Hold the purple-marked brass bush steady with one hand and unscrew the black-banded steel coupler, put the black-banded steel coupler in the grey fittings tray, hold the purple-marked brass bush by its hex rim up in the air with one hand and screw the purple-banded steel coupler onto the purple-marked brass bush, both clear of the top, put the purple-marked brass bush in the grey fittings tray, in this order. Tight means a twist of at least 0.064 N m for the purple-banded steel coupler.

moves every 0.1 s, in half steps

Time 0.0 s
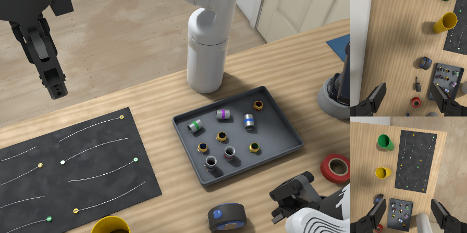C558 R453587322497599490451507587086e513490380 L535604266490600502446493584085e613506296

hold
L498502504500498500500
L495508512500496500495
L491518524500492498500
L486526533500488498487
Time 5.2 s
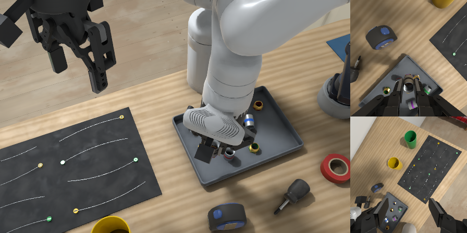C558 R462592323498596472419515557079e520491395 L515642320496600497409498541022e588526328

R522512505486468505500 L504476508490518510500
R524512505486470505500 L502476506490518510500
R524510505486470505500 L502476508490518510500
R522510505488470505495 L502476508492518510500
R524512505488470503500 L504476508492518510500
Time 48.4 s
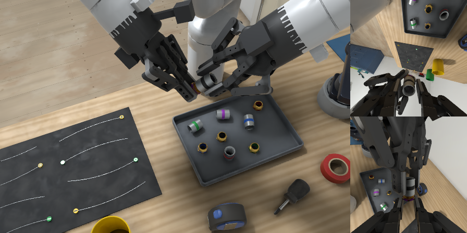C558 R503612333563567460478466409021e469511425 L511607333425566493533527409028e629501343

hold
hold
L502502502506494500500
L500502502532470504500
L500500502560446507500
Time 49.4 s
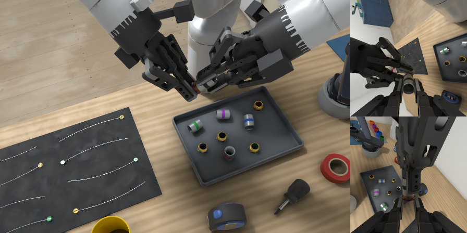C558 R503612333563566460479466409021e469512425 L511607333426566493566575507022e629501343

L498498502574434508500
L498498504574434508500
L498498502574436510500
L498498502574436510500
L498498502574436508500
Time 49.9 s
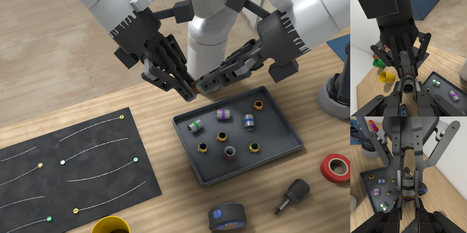C558 R503612333563567460478466409021e469511425 L511607333426567493528541587022e629501343

L498496502574436508500
L498496502572434507500
L498496500574434510500
L498498500574436510500
L498496500574436508500
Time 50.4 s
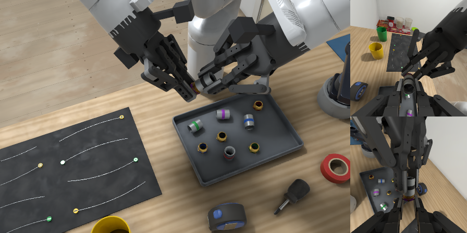C558 R503612333563567460478466409021e469511425 L511607334426566493466472590022e629501343

L498496500572434507500
L498498498572434507500
L498498498574434510500
L500498496574434510500
L500498496574436508500
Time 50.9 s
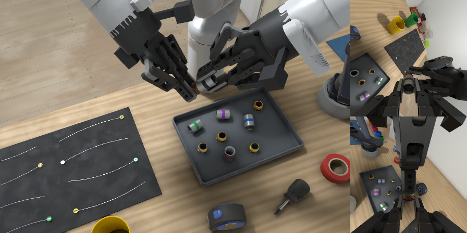C558 R503612333563567460478466409021e469511425 L511606334425566493434427514022e629501344

L500498496574436508500
L500498498572434507500
L500500496572434507500
L500500496574434508500
L500500496574436508500
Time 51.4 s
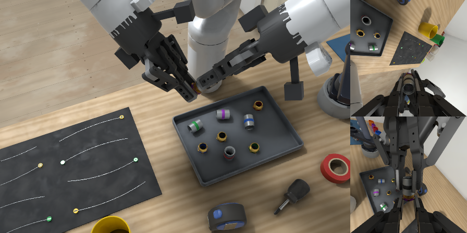C558 R503612333563567460478466409021e469511425 L511606334425566493459446426022e629501343

R500500502 L500500498568440505510e500500502
L502500498542462504500
L502502498514488501500
hold
hold
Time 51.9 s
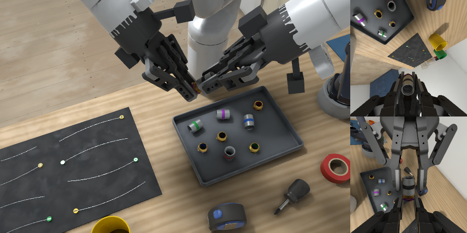C558 R503612333563567460478466409021e469511425 L511606333425566493480468408032e629500342

L500500500498500500500
hold
L500502502
hold
hold
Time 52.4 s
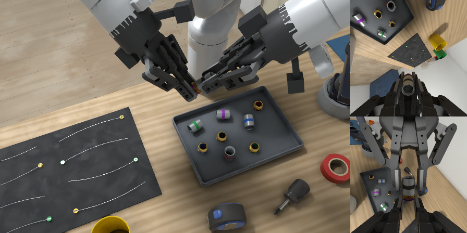C558 R503612333563567460478466409021e469511425 L511606333425566493480467408032e630501343

hold
L500500500470528497500
L500500500440554493500
L500498500430562493500
L500500502430562493500
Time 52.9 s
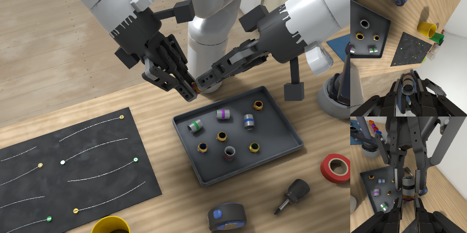C558 R503612333563567460478466409021e469511425 L511606334426567493447436445032e630501344

L500502500430562495500
L500500498430562495500
L500498500430562493500
L500500502430562493500
L500502500432560495500
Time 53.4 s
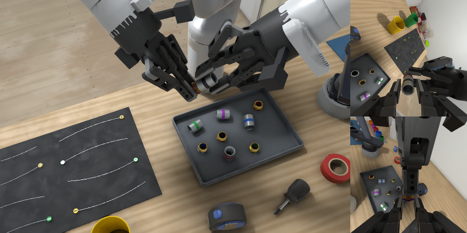C558 R503612333563567460478466409021e469511425 L511607334426566493435431533032e630501343

L500500498432560495500
L500498500430562493500
L500500502430562493500
L500502500430560493500
L500502500430562495500
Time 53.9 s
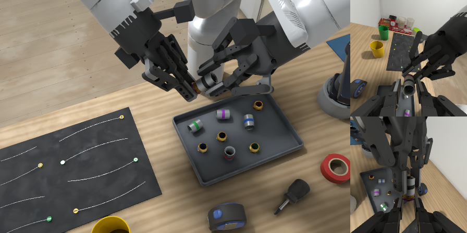C558 R503612333563567460478466409021e469511425 L511607334426566492474482595032e630501344

L498500500432562495500
L500500498432560493500
L500498502432560493500
L500498500430562493500
L500500498430562493500
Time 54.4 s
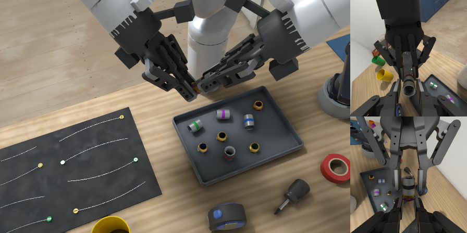C558 R503612333563567460478466409021e469511425 L511606333426566493533546582032e629501343

L500500500432562493500
L500500500432562493500
L498500500432560495500
L500500502430562493500
L502502502430562493500
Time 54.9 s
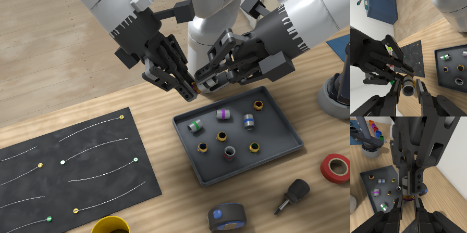C558 R503612333563567460478466409021e469511425 L511606334425566493566575505032e629501343

L498498498432560495500
L500504500430560493500
L500500500430562493500
L500500500432562493500
L500500498432560493500
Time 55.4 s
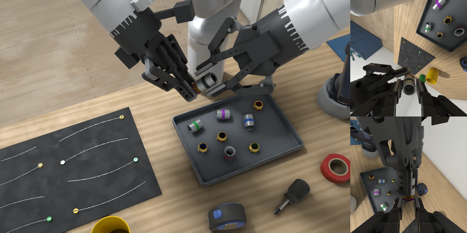C558 R503612333563567460478466409021e469511425 L511606333425566493547545424032e629501344

L500502500436556493500
L500500500460534496500
hold
L502502502500500500500
L500500500500500500468
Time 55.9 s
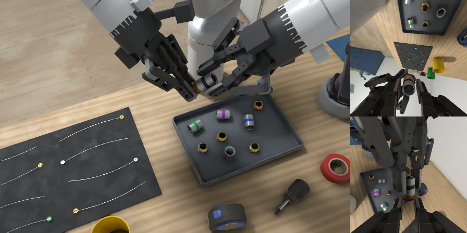C558 R503612333563567460478466409021e469511425 L511607334425566493529523407032e629501344

L500500500
hold
hold
hold
hold
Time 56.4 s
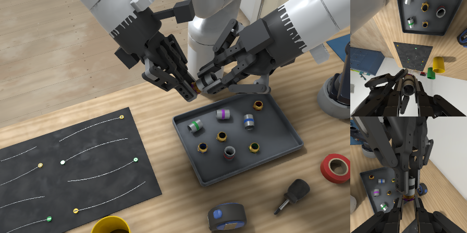C558 R503612333563567460478466409021e469511425 L511607333425566493529523407022e629501344

L500500500506494500500
L500500500534470504500
L500500500562446507500
L500500500572436507500
L500500500574436508500
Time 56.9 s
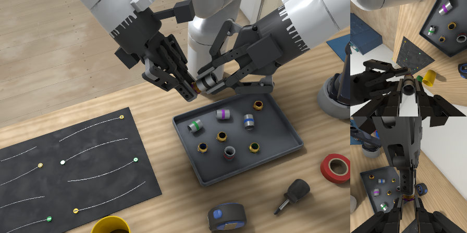C558 R503612333563567460479466409021e469511425 L511607333425566493559561447022e629501344

L500500500574436508500
L500500500574434508500
L498498500574434508500
L498498500572436507500
L500498500572436507500
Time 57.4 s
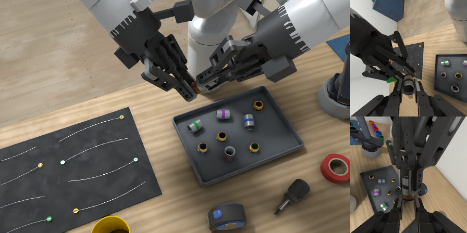C558 R503612333563566460478466409021e469512425 L511607333426566493559570539022e629501343

L500500500574434508500
L498500500574434508500
L498500500572434507500
L500498500572436507500
L500498500574434508500
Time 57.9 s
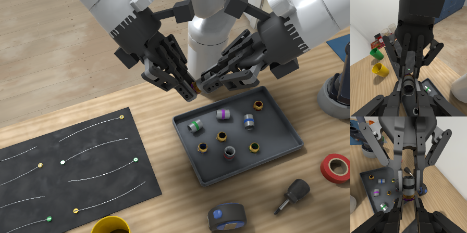C558 R503612333563566460478466409021e469512425 L511607333426567493508519598022e629501343

L498498500574434508500
L498498500572434507500
L498498500572434507500
L500500498572434509500
L500500498572434509500
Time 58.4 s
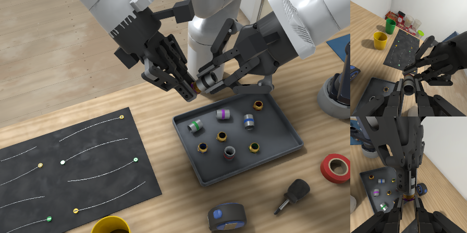C558 R503612333563567460478466409021e469512425 L511607334425566493449451571022e629501343

L500498498574436508500
L498498498574436508500
L500498498574434508500
L500500498572434507500
L500500498572436507500
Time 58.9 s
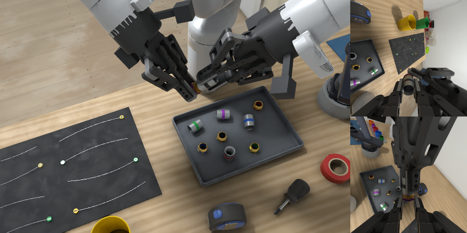C558 R503612333563567460478466409021e470511425 L511606334425566493434425491022e630501343

L500500498574436508500
L500500498574434508500
L500498498574434506500
L500500498568440505510
L500500498540464504500
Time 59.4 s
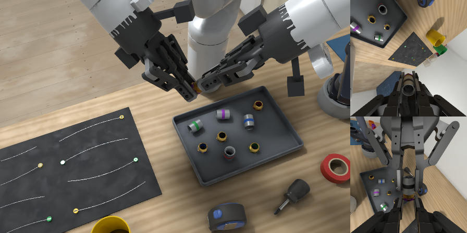C558 R503612333563567460478466409021e469511425 L511606333425566493474461412027e630501344

L500500500514488503500
L500502504502498500500
hold
hold
hold
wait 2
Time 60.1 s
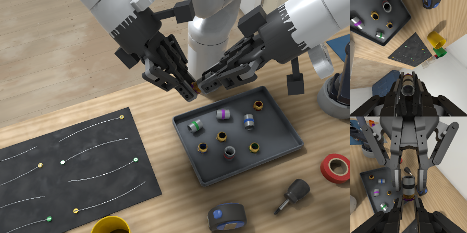C558 R503612333563567460478466409021e469511425 L511606333425566492476463410032e629501343

L500500500470528497500
L500500500438554493500
L500498500430562493500
L500502502430564493500
L498500496430562495500
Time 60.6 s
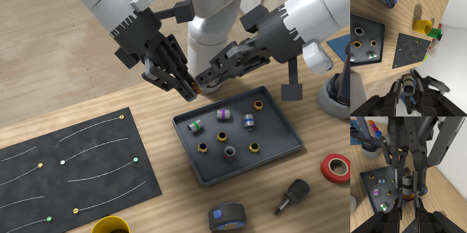C558 R503612333563567460478466409021e469511425 L511606333426566493442430458032e629501343

L500500500430562493500
L502498502430562493500
L500500500430562495500
L500500500430562495500
L500500500430560493500
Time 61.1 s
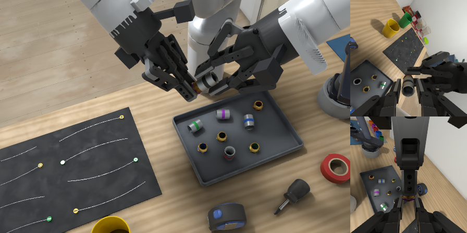C558 R503612333563567460478466409021e469511425 L511606333425566493437433539032e629501343

L500500502430560493500
L500500500430562493500
L500500498430562493500
L500500500432562495500
L500500502432562495500
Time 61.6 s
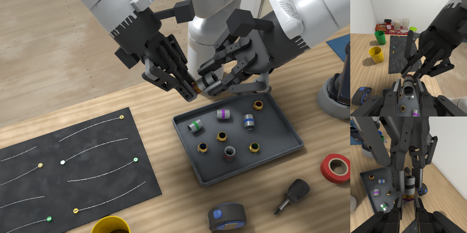C558 R503612333563567460478466409021e469511425 L511606334425566493485493599032e630501343

L500500498430562493500
L500500500430562493500
L498500498432560493500
L500502500430562493500
L500500500430562493500
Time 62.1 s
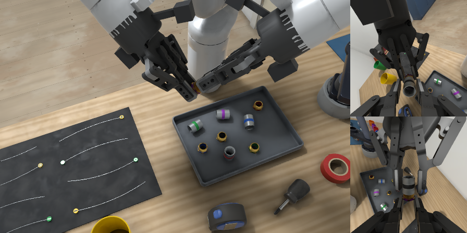C558 R503612333563567460478466409021e469511425 L511606333425566493542556571032e629501343

L500500502430562493500
L500498500430562493500
L500500500432562493500
L500500500432562493500
L500500500430562493500
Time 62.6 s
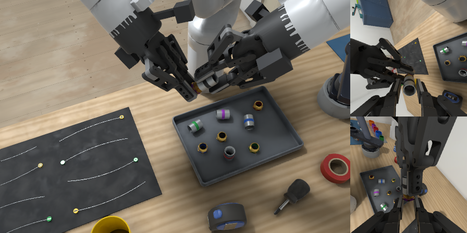C558 R503612333563567460478466409021e469511425 L511606333426566493567573487032e629501342

L500500500430562495500
L500502500430560493500
L500502502430560493500
L498498500432562493500
L502502498436556493500
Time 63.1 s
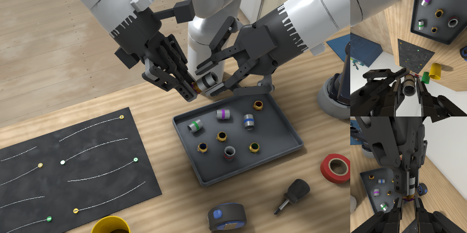C558 R503612333563567460478466409021e469511425 L511607334426567493538533413032e629501342

L500498498460534496500
hold
L498498498500500500500
L500500500502500500468
L500500500
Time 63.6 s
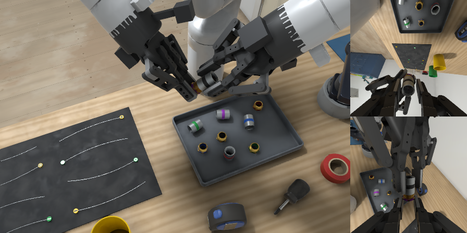C558 R503612333563567460478466409021e469511425 L511607333426566493524516404032e629501342

hold
hold
L500500500504496500500
L500500500530472503500
L500500500558448507500
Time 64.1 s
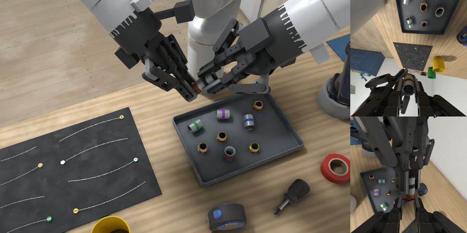C558 R503612333563567460479466409021e469512425 L511606333425566493532527409022e629501343

L500500500568440507500
L500500500570438507500
L500500500570438507500
L500500500570438507500
L500500502570438507500
